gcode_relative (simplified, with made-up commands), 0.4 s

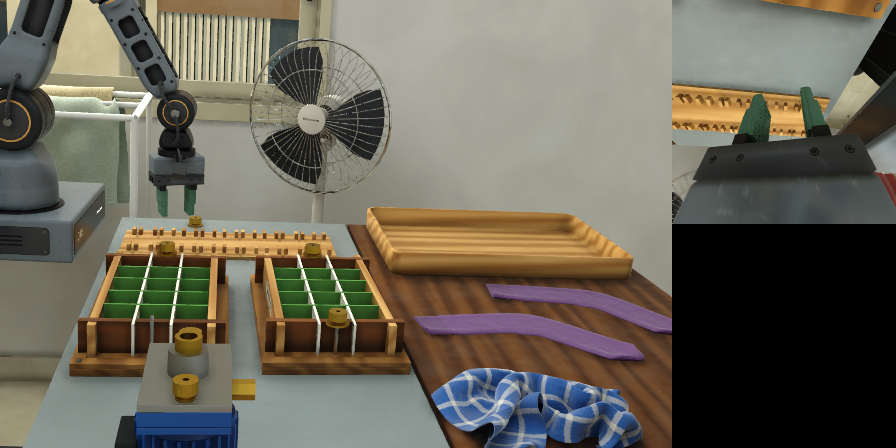R 350 4 127, 0 0 -100, -94 -35 0, 40. Base. Camera 534 -1605 563, 8 96 -27, 100 -6 7

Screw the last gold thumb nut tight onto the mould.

G91 G1 X2.1 Y72.1 Z0.1 A-0.2 B0.0 C16.4 S39.7
